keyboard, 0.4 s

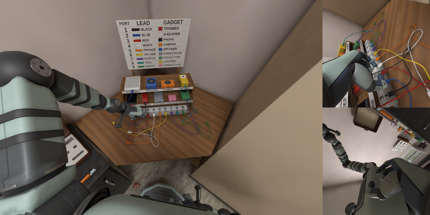R 67 531 12, -20 -91 36, -97 14 -20, 14, tips 15 21 91, 14 58 92, 6 36 62, -9 34 55. L -139 568 391, -7 98 21, -96 -1 -29, 14, tips 14 -21 90, 14 -58 92, 5 -36 62, -8 -34 55. Base. Head 9 50. Camera 1513, 0 77 64, 100 0 0

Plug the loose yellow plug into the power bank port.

R> a1 L> a117 f14 s15 k1 q14 l1
